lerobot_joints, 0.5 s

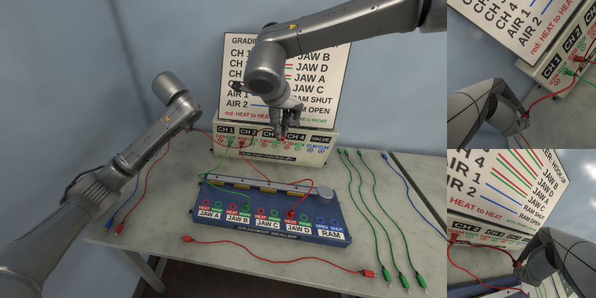R joints 118 50 -108 100 -92 90 -71, 585 -175 250, -12 -12 -98, 69 -72 0, 1, tips 17 38 134, 18 61 135, 7 49 68, -11 47 60. L joints 52 25 -32 101 25 -97 24, 729 132 174, 10 21 -97, -94 35 -2, 1, tips 17 -38 134, 17 -63 136, 7 -48 68, -11 -47 60. Torso joints 738. Base. Head 0 41. Camera 141 0 584, 75 0 -66, 0 -100 0
{"right_j1.pos": 117.8, "right_j2.pos": 49.8, "right_j3.pos": -108.1, "right_j4.pos": 100.0, "right_j5.pos": -91.9, "right_j6.pos": 90.2, "right_j7.pos": -70.5, "right_grip.pos": 1, "right_thumb_x.pos": 16.5, "right_thumb_y.pos": 37.9, "right_thumb_z.pos": 133.8, "right_index_x.pos": 17.6, "right_index_y.pos": 61.1, "right_index_z.pos": 135.4, "right_middle_x.pos": 6.8, "right_middle_y.pos": 48.5, "right_middle_z.pos": 67.5, "right_ring_x.pos": -10.9, "right_ring_y.pos": 46.7, "right_ring_z.pos": 60.3, "left_j1.pos": 52.2, "left_j2.pos": 25.0, "left_j3.pos": -31.7, "left_j4.pos": 101.3, "left_j5.pos": 25.1, "left_j6.pos": -96.6, "left_j7.pos": 23.7, "left_grip.pos": 1, "left_thumb_x.pos": 16.6, "left_thumb_y.pos": -38.4, "left_thumb_z.pos": 133.8, "left_index_x.pos": 17.0, "left_index_y.pos": -62.8, "left_index_z.pos": 135.6, "left_middle_x.pos": 7.4, "left_middle_y.pos": -48.2, "left_middle_z.pos": 67.6, "left_ring_x.pos": -10.7, "left_ring_y.pos": -46.8, "left_ring_z.pos": 60.3, "t1.pos": 737.6, "forward.pos": 0.0, "left.pos": 0.0, "turn_left.pos": 0.0, "pan.pos": -0.1, "tilt.pos": 41.3}

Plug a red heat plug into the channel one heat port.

{"right_j1.pos": 118.5, "right_j2.pos": 50.6, "right_j3.pos": -106.3, "right_j4.pos": 100.5, "right_j5.pos": -86.0, "right_j6.pos": 92.9, "right_j7.pos": -50.8, "right_grip.pos": 0, "right_thumb_x.pos": 20.0, "right_thumb_y.pos": 60.0, "right_thumb_z.pos": 125.3, "right_index_x.pos": 21.6, "right_index_y.pos": 39.6, "right_index_z.pos": 125.9, "right_middle_x.pos": 6.9, "right_middle_y.pos": 49.5, "right_middle_z.pos": 66.5, "right_ring_x.pos": -10.9, "right_ring_y.pos": 47.2, "right_ring_z.pos": 59.3, "left_j1.pos": 49.9, "left_j2.pos": 25.7, "left_j3.pos": -25.0, "left_j4.pos": 104.0, "left_j5.pos": 36.3, "left_j6.pos": -90.8, "left_j7.pos": 16.9, "left_grip.pos": 0, "left_thumb_x.pos": 18.2, "left_thumb_y.pos": -55.5, "left_thumb_z.pos": 127.7, "left_index_x.pos": 20.0, "left_index_y.pos": -45.7, "left_index_z.pos": 128.5, "left_middle_x.pos": 7.4, "left_middle_y.pos": -48.2, "left_middle_z.pos": 67.5, "left_ring_x.pos": -10.7, "left_ring_y.pos": -46.2, "left_ring_z.pos": 60.7, "t1.pos": 737.6, "forward.pos": -0.1, "left.pos": 0.0, "turn_left.pos": 0.0, "pan.pos": -0.1, "tilt.pos": 41.3}
